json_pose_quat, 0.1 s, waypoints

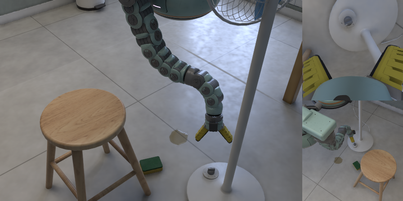R 175 401 219, 17 28 -95, -62 78 12, 87. Camera 948 930 1204, -49 -58 -65, -76 65 -1
{"arm": {"position": [0.175, 0.401, 0.219], "rotation": [0.125, -0.316, 0.934, 0.108], "gripper": 0.087}}

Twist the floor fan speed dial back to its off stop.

{"arm": {"position": [0.175, 0.401, 0.179], "rotation": [0.124, -0.319, 0.933, 0.109]}}
